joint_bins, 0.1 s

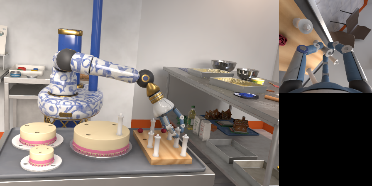R joints -4 80 80 81 89 -45 -128, 521 517 88, 22 57 -79, 73 44 53, 28, tips 0 -16 146, 13 7 147, -31 18 147. Torso joints 575. Base. Camera 1620 207 480, -97 12 -21, 11 99 9

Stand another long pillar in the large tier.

128 128 128 128 128 128 128 33 128 133 128 124 126 128 136 124 128 128 128 128 128
